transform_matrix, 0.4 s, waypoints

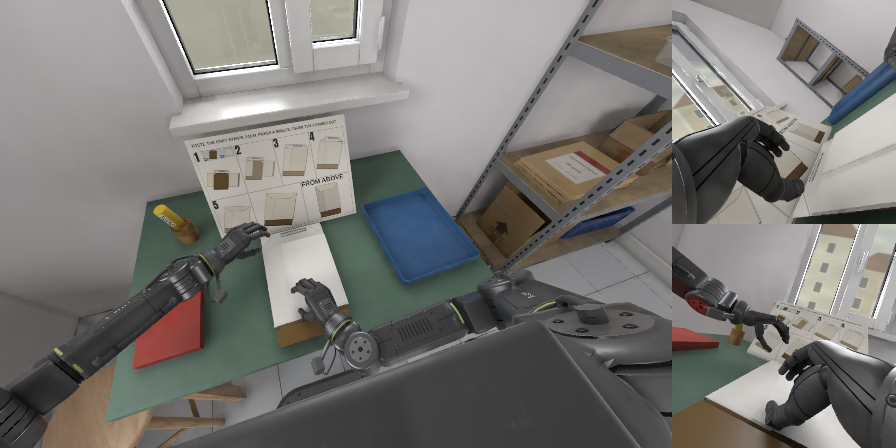R 347 9 41, 49 51 -71, 81 2 58, 38, tips 13 15 101, 18 65 105, 3 66 105, -10 66 102, -23 68 92. L 518 72 75, 40 -58 -71, -34 63 -70, 40, tips 13 -13 104, 18 -65 105, 3 -66 105, -11 -66 102, -23 -68 92. Base. Camera 123 -20 632, 57 -17 -80, -28 -96 0
right matrix: -0.312 0.815 0.489 0.347 0.859 0.022 0.511 0.009 0.405 0.579 -0.707 0.041; gripper: 0.038; thumb: 0.013 0.015 0.101; index: 0.018 0.065 0.105; middle: 0.003 0.066 0.105; ring: -0.010 0.066 0.102; little: -0.023 0.068 0.092
left matrix: -0.849 -0.339 0.404 0.518 -0.525 0.626 -0.577 0.072 -0.057 -0.702 -0.710 0.075; gripper: 0.040; thumb: 0.013 -0.013 0.104; index: 0.018 -0.065 0.105; middle: 0.003 -0.066 0.105; ring: -0.011 -0.066 0.102; little: -0.023 -0.068 0.092
base: 0.000 0.000 0.000

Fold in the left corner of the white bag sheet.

right matrix: -0.312 0.815 0.488 0.346 0.860 0.024 0.509 0.007 0.403 0.579 -0.709 0.038; gripper: 0.050; thumb: 0.009 0.003 0.101; index: 0.018 0.066 0.105
left matrix: -0.929 -0.046 0.368 0.553 -0.267 0.772 -0.576 0.083 -0.258 -0.634 -0.729 0.067; thumb: 0.012 -0.014 0.104; middle: 0.003 -0.065 0.105
